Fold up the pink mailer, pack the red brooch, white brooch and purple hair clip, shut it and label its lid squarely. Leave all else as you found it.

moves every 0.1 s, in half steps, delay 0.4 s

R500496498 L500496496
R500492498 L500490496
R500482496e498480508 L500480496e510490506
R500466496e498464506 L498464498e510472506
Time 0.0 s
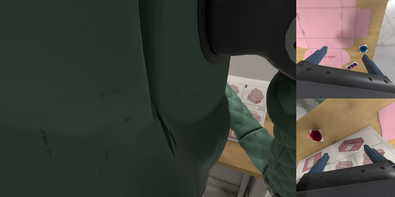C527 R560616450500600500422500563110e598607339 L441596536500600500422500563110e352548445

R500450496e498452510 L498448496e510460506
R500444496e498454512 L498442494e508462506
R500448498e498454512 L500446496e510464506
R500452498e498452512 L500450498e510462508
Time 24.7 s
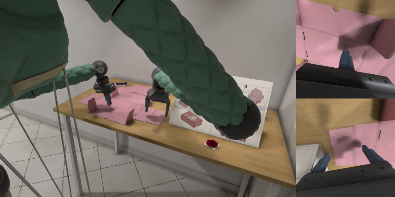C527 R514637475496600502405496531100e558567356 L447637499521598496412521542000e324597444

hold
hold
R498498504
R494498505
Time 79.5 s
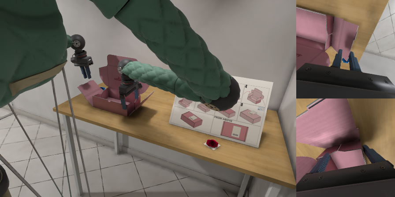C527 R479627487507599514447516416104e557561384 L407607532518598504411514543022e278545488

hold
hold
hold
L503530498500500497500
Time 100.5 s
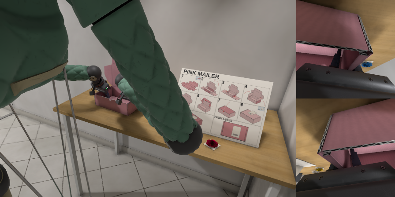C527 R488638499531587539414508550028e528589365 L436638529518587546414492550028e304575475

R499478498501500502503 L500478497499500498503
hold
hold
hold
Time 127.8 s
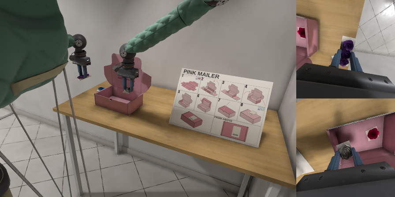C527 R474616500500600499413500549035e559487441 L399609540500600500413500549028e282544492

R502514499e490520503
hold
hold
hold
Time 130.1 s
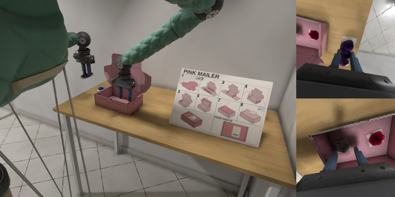C527 R469626502502600503413500549051e554495445 L409604533500600500413500548028e289548494

R586464434520500487500e578514395 L593552457
R588476430520500487496 L586562451
R583484431520500487500e567528383 L575566453
R578488430519500488500e558532382 L568576450
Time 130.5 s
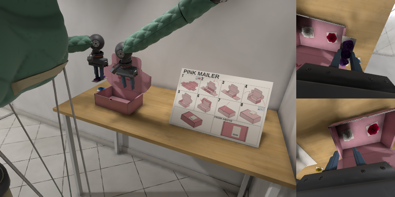C527 R477607497510598518413500549043e564482437 L431607524500600500413500549028e308558496

R549494452512500493500 L556586457
R517496482 L540590467
L519572483
L504542495500500500523
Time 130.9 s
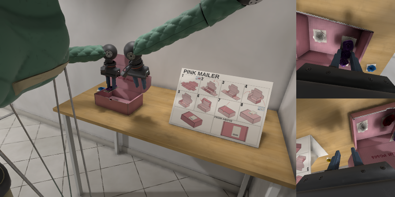C527 R495601484518593532413500549034e579485414 L449620515500600500413500548028e325567493

L497514500
hold
hold
hold
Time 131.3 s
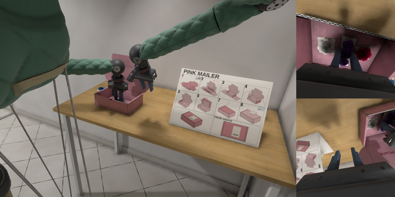C527 R502601478520591537413499549034e584487404 L459637508499600500413499548028e334574488

L497498500
hold
hold
hold
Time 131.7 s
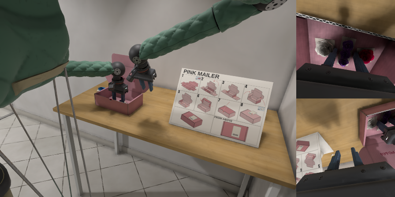C527 R502601478520591537413500549034e585487403 L459639508499600500413499549051e335575487

hold
hold
hold
hold
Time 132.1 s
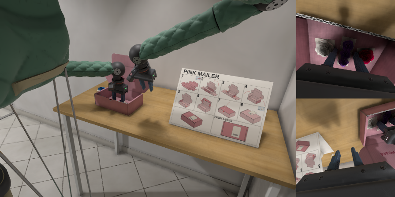C527 R502601478520591537413500549034e584487403 L459640508499600500413499549051e334575487

R496498501 L497498500
L496498501
hold
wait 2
R499488506 L494474499
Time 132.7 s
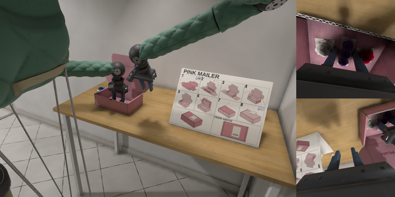C527 R502601478520591537413500549034e584487404 L459640508499600500413499549051e334575487

R501480514500496500500 L491452502500502497500
R501478522499482498500 L485442507501510492500e477476523
R501482522496470498500e503482498 L482448509503522485500
R500482523496464498500e506492488 L475450514505528481500
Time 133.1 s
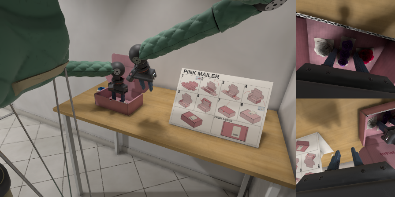C527 R502601478520591537413500549034e584487404 L458639509499600500413499549051e334574487

R501482522494462499500e504486492 L471454515505530481500
R501482522494460499500 L468456517504530479500
R500482523494460499500 L465462520506532478500
R500482523496460498500e500484503 L461466522506532478500
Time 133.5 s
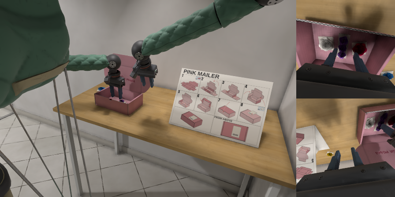C527 R503597483515591538406501535034e585483404 L456629510507600502418505557051e328570490

R500482523496460498500e500492500 L458468524506532478500
R500484523494460499500 L460470523504530479500
R500482523494460499500e495476514 L461472525504530479497
R501486522494462499500e492480519 L461476525506530478500
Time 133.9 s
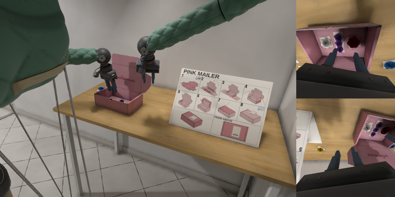C527 R503594488505593537400503508034e586478402 L449620514522598503434513574051e314564492

R502486519494462499500e492484519 L461476528507530480495
R501486522496460498500e491482522 L459480529505532481500
R501482522496460498500e492488519 L462478532504532479500
R503482523496462498500e490486523 L462478532506532478500
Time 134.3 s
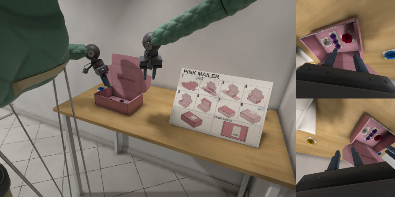C527 R503591493496594534402503479034e586475402 L441615519537593500455518587047e299556493

R502486519494462499500 L464480532506532478496
R503486520494460499500 L468478534506530478500
R503486520494460499500 L471478538504530479500
R505486519494460499500 L475478539505530481500
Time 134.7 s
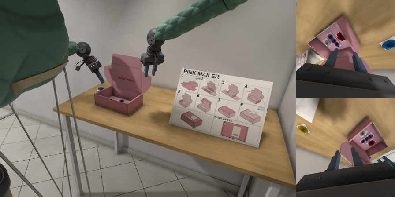C527 R504588498488595528412503452034e585470404 L433611526549587493478520596046e287547492

R505488519496462498500 L480476543507532480496
R503490520496460498500 L489474541507532480500
R502494519496462498500e481506537 L496472544506532478500
R503496510497476500500 L503466543506532478500
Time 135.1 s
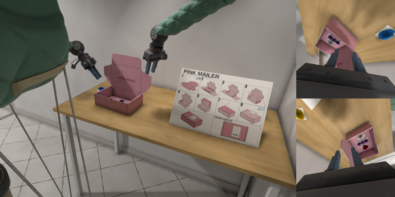C527 R504586503482596520429501430034e583466408 L426607534560579484503517598042e279542491

L506466541506532478497
L512466536507530480500
L518468529505528481500
L512478516503518488500
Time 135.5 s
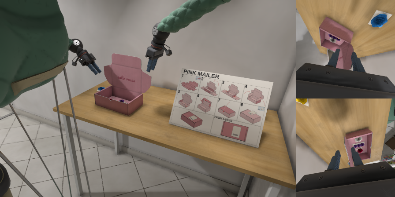C527 R505585507478597512450499413034e581465412 L424602543566570473527511596038e280541492

L505490504
hold
hold
hold
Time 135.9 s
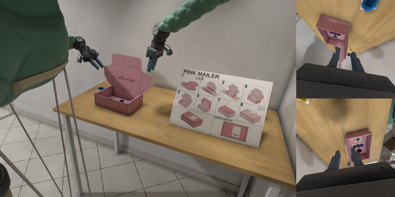C527 R505585507478597511451499413034e581465413 L426596551569561462547502588035e287544495

hold
R505498496 L503498498
hold
hold
hold
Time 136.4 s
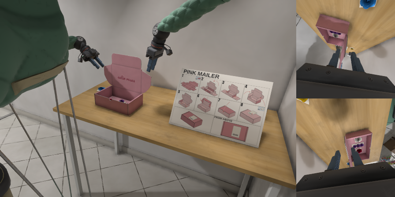C527 R505585507478597511451499413034e581465413 L426596551569561461548501588035e288544496

R492532499499500498496 L525520481501502502496
R484566502499500498479 L550540467500502500479e552530508
R482576503498500501500 L556546465
R491556505e482540532 L542534476
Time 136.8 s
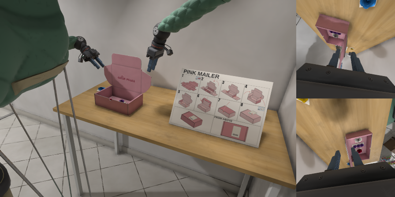C527 R505585507478597511451499413034e581465413 L426596551569561461548501588035e288544496

R494530499e485526524 L525518483
hold
hold
R499494496502500499487 L499496496501500502487
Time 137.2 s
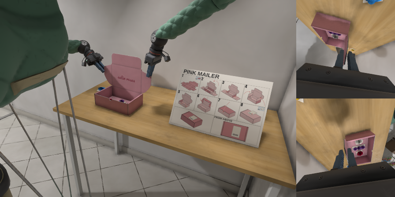C527 R503595508478597510451498413013e578471417 L434602547569561460549501587014e293548496

hold
hold
R502500499
hold
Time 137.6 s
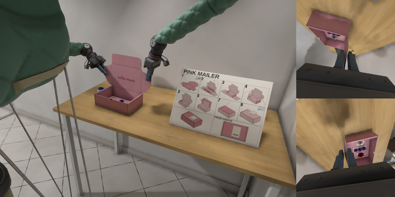C527 R502599509478597510451498413013e577473419 L437605545569561461549501587014e295550496

hold
R499500496500502500500 L499498496500498500500
R497500492500516500500e500530497 L497498492500484500500
R493500488500530500500e508542484 L496500488500470500500
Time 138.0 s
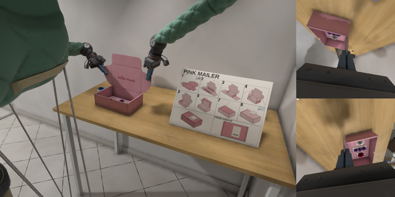C527 R502599509478597511451499413002e577473419 L437605545568562461549502587002e296550496

R491500485500538500500 L495500486502462499500
R491502485500538500500 L496500485500460500500
R490502487500540500500 L496502485500460500500
R490502490500540500500 L497502487500462500500
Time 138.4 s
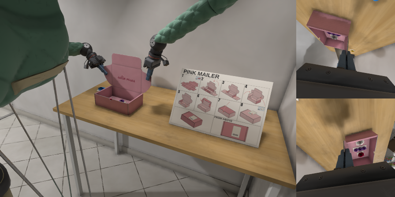C527 R502599508479597511448498415002e578474419 L437605545569562463546502589002e294550495

R490502490500540500500 L499502486498462501500
R490502490498540501500e493516510 L501504484498460501500
R487504490498540501500e493518510 L499504483500460503500
R488504491497540500500e491518515 L501504482500462503500
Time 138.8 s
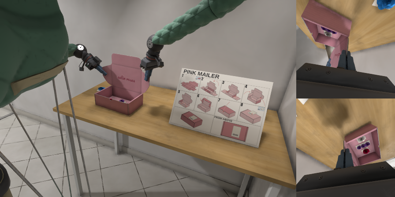C527 R500599506483597517427499431002e579478415 L436605542577562484520501598002e285549490

R488504491497540500500e489520516 L504502482498462501500
R487504493499540498500 L505502484498462501500
R485504491502540499500 L505504481502462499500
R484504489503540498500 L507504480505464496500
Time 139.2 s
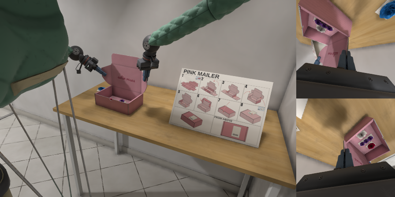C527 R498599504488597521411499454002e579480415 L436605540578562506492501600002e279548485

R483506488506540498500 L507504480506462495500
R484506489506538498500 L508504481504462495500
R483506491507538500500e487532515 L508506481505462494500
R482506493507538500500 L509506483505462494500
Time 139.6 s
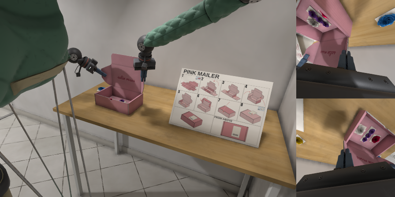C527 R495599503496597524402500480003e579483416 L436605537574561528465500594002e279559474

R482506493507538500500 L508506484505464494500
R484506495507538500500 L509504485504464492500
R483506498508538501500 L509504485504462492500
R483506498508538501500e482536516 L509504485504462492500e598560397
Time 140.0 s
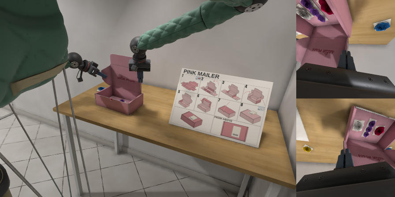C527 R491600502505595529400503508003e577489417 L437605534565557550441497581002e286578453

R483506498508536501500e481534517 L510504487503464490500
R483506498512534499500e481536515 L507506487504466489500
R484512489521522494500e482540509 L501510484515478486500
R485520481529510485500 L494516482525490483500
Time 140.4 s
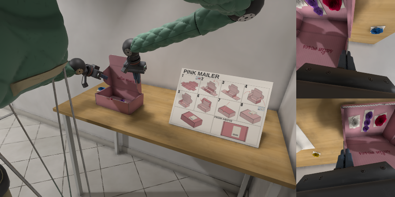C527 R488601501514593533407502536003e575497419 L438606531552551569421498561002e302595428

R485524474533500480500 L488518481531500481500
R486526475533496480500 L487520483534504482500
R489526476531492478500e484540502 L487520487536508485500
R491524479529490478500 L489518489533508487500e588500392
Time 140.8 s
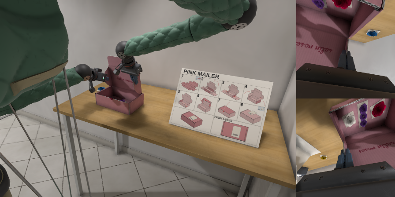C527 R485602501523590538417498556002e571504421 L439608529538543582409502542002e320603406

R495516486518492484500 L491514492521506491500e574500426
L495506494e541500468
Le508502504
hold
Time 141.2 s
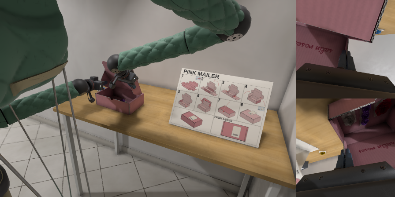C527 R483607496534574558415497553002e569513420 L437612525545517588411502545002e326604385

L497498500500500500500
hold
hold
hold
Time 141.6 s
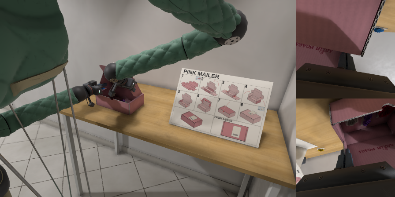C527 R482609494536567565413499550002e567516421 L437614524548507588412501548002e336603374

R497496500500500500518
hold
hold
hold
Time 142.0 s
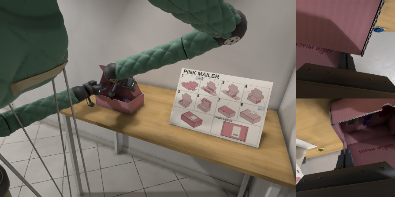C527 R482609494536567565413499550002e567516421 L437614524548507588412501548002e336603374

hold
hold
R498496497
R489480479
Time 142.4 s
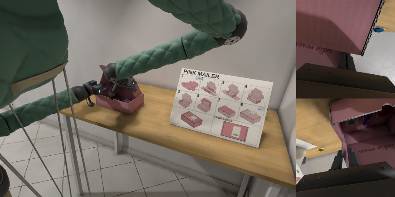C527 R482609494536567565413499550020e567516421 L437614524548507588412501548002e336603374

R476458458e506490498
R472442454493490498500e510468503
R472436461485478494500e515444509
R475434474478472491500e515430513
R472432484475470491500e512424519
R475430494475470491500e507418522
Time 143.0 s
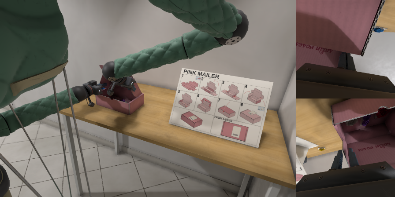C527 R480606490536567565413499550020e568515420 L437614524548507588412501548002e336603374

R476430501477470493500e504416522
R476432511477472493500e501416524
R473436521477472493504e492414532
R470442533477470493500e487414535
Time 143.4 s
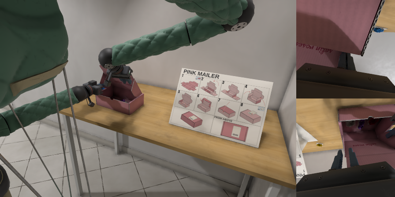C527 R475592484529574561406509533020e571502423 L437614524548507588412501548002e336603374

R470452543477470493513e479420539
R470464553477472493500 Le506502505
R469476559477472493509
R468486563475470494500
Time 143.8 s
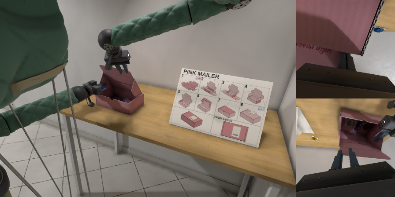C527 R470579486521582553402518511020e570485428 L437614524548507588412501548002e336603374

R469500562475470494509
R469504564477470493500
R468510563477470493509
R468520557477470493500e445492553
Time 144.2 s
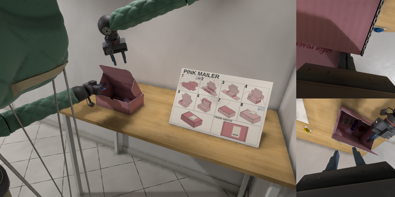C527 R465571497515589543404523487042e564470437 L437614524548507588412501548002e336603374

R472528549478470494510e448500547
R475532519479470499500 Le502502509
R475532487475472504515
R481538472475472509500
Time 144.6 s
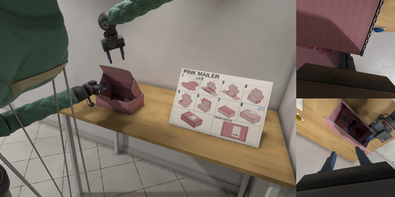C527 R458573510512595530410523462060e554464448 L437614524548507588412500548002e336603374

R485548477474472512515
R492560486473472514500
R493566498473470514508e489562509
R496566508475472514500e485568509 Le490504523
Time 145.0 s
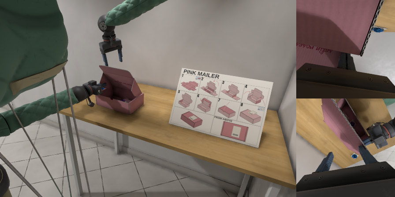C527 R453580515509598515421516441085e546465455 L436614524548507588412501548002e337603373

R497564512477474515500e482574509
R498554514476476518500 Le506496508
R501552512475480519500
R503542510473486518500
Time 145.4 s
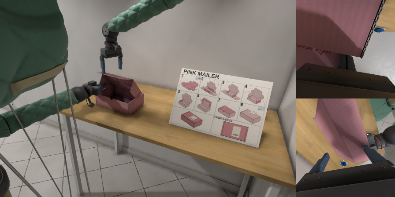C527 R450590513498600497434496425107e545475456 L437614524548507588412500548002e337603373

R503538508473492518500
R504528505478496514500
R505518504486500508500 L499496496500502497518
R503510500492500503500
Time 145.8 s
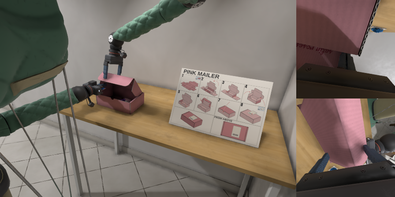C527 R449602516486596476450472418108e542489457 L436614525547508588412500547002e336603374

hold
hold
hold
L500498500
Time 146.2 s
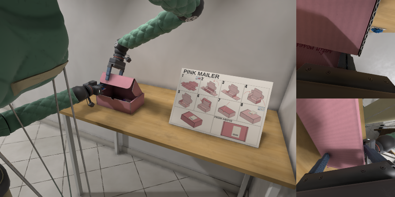C527 R450607518478589460458454422108e538500457 L437614525547508588412500547003e335603374

L498498497
L478494469
L457492434
L451496439495502504500
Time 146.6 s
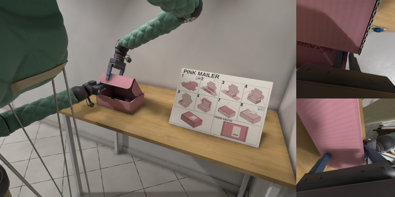C527 R450608518478589459458454422108e538501457 L437614524548507587412501548020e336603374

L459500476490506507500
L462506504487508510500e370490597
L466510511486508508500e392486596
L488518514481512512500e401484621
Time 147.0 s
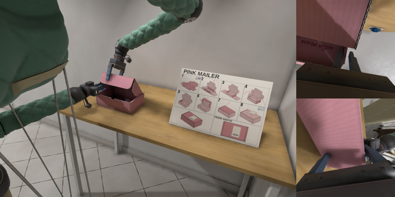C527 R450608518478589459458453422108e538501457 L432613518548507587412501548020e334601366

L516526521476514518500e414484654
L523534517471516522500e427478667
R502502496500502500500 L518540507470518523500e431468664
R500506493506502495500 L506530498479512516500e452472615
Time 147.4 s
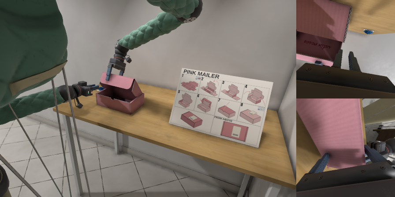C527 R450608518478588459458453422108e537501457 L425615516551517584414501552020e310598377

R496512488515502491500 L501518494489506509500e479486559
R496520485523502487500 Le500498520
R496524485528502484500 L502518496
R497524487526500485500e498480507
